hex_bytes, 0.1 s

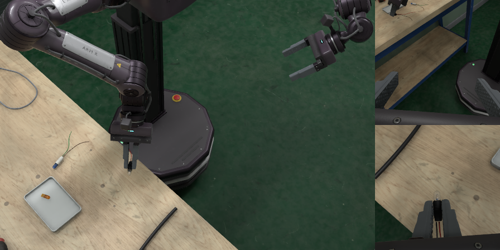R -132 1060 584, -6 77 -63, -100 -5 4, 12. L 333 924 853, -82 56 -12, 0 20 98, 110. Camera 1142, 2 83 56, 100 -3 0

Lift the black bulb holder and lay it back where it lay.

82789285E7847E48BBFFF800800800800800800001
